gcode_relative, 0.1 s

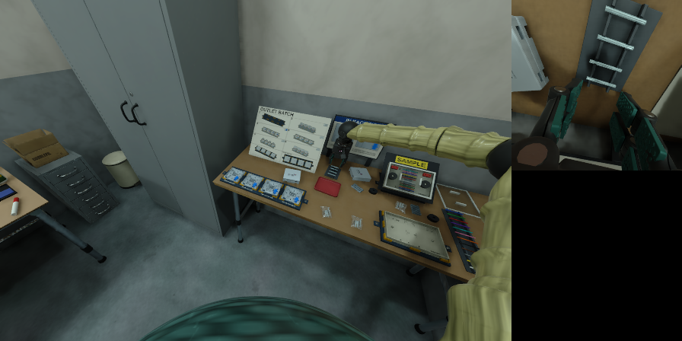R 904 -484 846, 26 -16 -95, 55 84 0, 49. Base. Camera 135 -3 1435, 76 -2 -65, -2 -100 0

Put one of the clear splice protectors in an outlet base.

G91 G1 X-0.1 Y0.2 Z-2.8
